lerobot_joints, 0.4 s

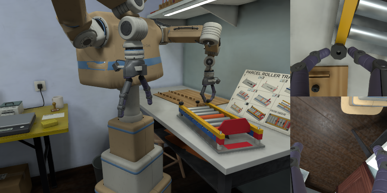R joints 133 41 -128 141 -61 14 92, 270 -277 245, 0 0 -100, 0 100 0, 126, tips 0 -74 146, 0 74 147. L joints 91 -9 114 119 69 -12 -135, 264 437 99, 1 0 -100, -45 -89 0, 32, tips 0 25 146, 0 -23 146. Torso joints 575. Base. Camera 650 -747 428, -57 78 -24, 81 59 -3
{"right_j1.pos": 133.1, "right_j2.pos": 41.2, "right_j3.pos": -128.2, "right_j4.pos": 140.6, "right_j5.pos": -61.5, "right_j6.pos": 13.9, "right_j7.pos": 92.5, "right_grip.pos": 100, "right_thumb_x.pos": 0.0, "right_thumb_y.pos": -74.4, "right_thumb_z.pos": 146.1, "right_index_x.pos": 0.0, "right_index_y.pos": 73.7, "right_index_z.pos": 146.7, "left_j1.pos": 91.1, "left_j2.pos": -8.7, "left_j3.pos": 113.8, "left_j4.pos": 119.2, "left_j5.pos": 69.1, "left_j6.pos": -11.6, "left_j7.pos": -135.1, "left_grip.pos": 25, "left_thumb_x.pos": 0.0, "left_thumb_y.pos": 24.9, "left_thumb_z.pos": 146.1, "left_index_x.pos": 0.0, "left_index_y.pos": -23.3, "left_index_z.pos": 146.2, "t1.pos": 575.0, "forward.pos": 0.0, "left.pos": 0.0, "turn_left.pos": 0.0}

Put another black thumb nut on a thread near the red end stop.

{"right_j1.pos": 133.1, "right_j2.pos": 41.1, "right_j3.pos": -128.2, "right_j4.pos": 140.7, "right_j5.pos": -61.4, "right_j6.pos": 13.9, "right_j7.pos": 92.5, "right_grip.pos": 100, "right_thumb_x.pos": 0.0, "right_thumb_y.pos": -74.4, "right_thumb_z.pos": 146.1, "right_index_x.pos": 0.0, "right_index_y.pos": 73.6, "right_index_z.pos": 146.8, "left_j1.pos": 98.5, "left_j2.pos": -4.2, "left_j3.pos": 110.6, "left_j4.pos": 122.7, "left_j5.pos": 69.1, "left_j6.pos": -4.8, "left_j7.pos": -134.5, "left_grip.pos": 30, "left_thumb_x.pos": 0.0, "left_thumb_y.pos": 28.1, "left_thumb_z.pos": 146.1, "left_index_x.pos": 0.0, "left_index_y.pos": -26.1, "left_index_z.pos": 146.2, "t1.pos": 575.3, "forward.pos": 0.1, "left.pos": 0.0, "turn_left.pos": 0.0}
